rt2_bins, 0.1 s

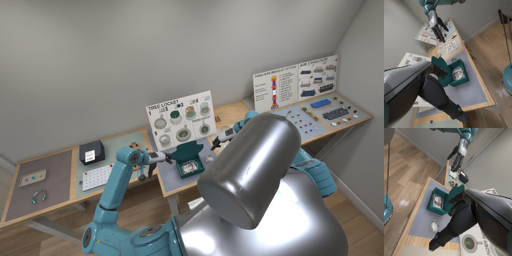R 407 -172 191, 0 1 -100, 36 93 1, 83, tips 15 -12 123, 20 106 124, 4 66 117. L 416 167 192, 0 0 -100, -31 95 0, 96, tips 15 12 123, 21 -106 124, 4 -106 125. Base. Camera -36 188 966, 61 -25 -75, -38 -93 0

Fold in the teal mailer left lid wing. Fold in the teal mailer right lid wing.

0 128 128 128 128 128 128 0 128 128 128 128 128 128 128 124 129 128 128 128 128 128 128 0 128 128 128 128 128 128 128 128 128 128 128 128
